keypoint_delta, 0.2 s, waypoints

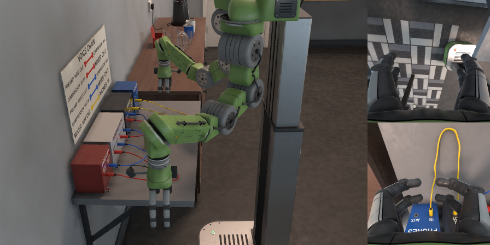R -120 850 1873, -2 100 0, -11 0 -99, 25, tips 18 -20 130, 18 20 131, -18 20 130, -18 -20 131. L -83 752 866, 0 100 0, 1 0 100, 126, tips 18 74 147, 18 -74 147, -18 -74 147, -18 74 147. Base. Camera 962, -1 48 88, 100 3 0

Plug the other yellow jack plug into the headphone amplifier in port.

R524495499503500494504500503t500500500i500500500m500500500r500500500 L500500500 B500500500
